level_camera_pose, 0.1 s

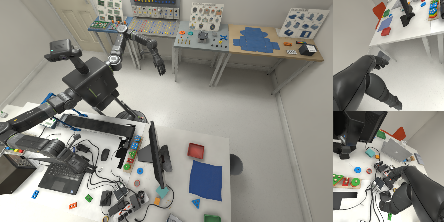R -483 808 74, 0 100 0, 77 0 -64, 55, tips 15 12 124, 24 82 126, 6 82 125, -10 40 66, -21 39 60. L -109 861 886, 1 100 0, -46 1 89, 96, tips 15 12 123, 21 -106 124, 4 -106 125, -13 -107 122, -28 -104 102. Base. Camera 1163, -3 88 47, 100 3 0
R379702268500600500577500436055t500500500i500500500m500500500r500500500l500500500 L473715471501600500454501589096t500500500i500500500m500500500r500500500l500500500 B500500500

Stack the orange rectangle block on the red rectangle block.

R380702269500600500577500436055i500499500m500499500 L473715472501600500454501589096 B500487513
